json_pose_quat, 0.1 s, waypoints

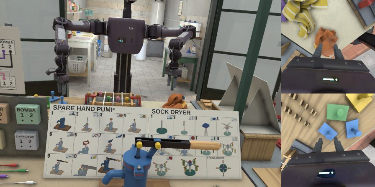R 490 -422 112, 0 0 -100, -71 -71 0, 39. L 485 322 195, 0 0 -100, -77 -64 0, 38. Base. Camera 1979 -73 664, -93 11 -34, 9 99 8
{"right": {"position": [0.490, -0.422, 0.112], "rotation": [0.001, -0.924, 0.383, 0.003], "gripper": 0.039}, "left": {"position": [0.485, 0.322, 0.195], "rotation": [0.000, -0.904, 0.427, 0.000], "gripper": 0.038}, "base": [0.000, 0.000, 0.000]}

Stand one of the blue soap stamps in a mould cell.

{"right": {"position": [0.489, -0.422, 0.078]}, "left": {"rotation": [-0.001, -0.903, 0.430, 0.003]}}
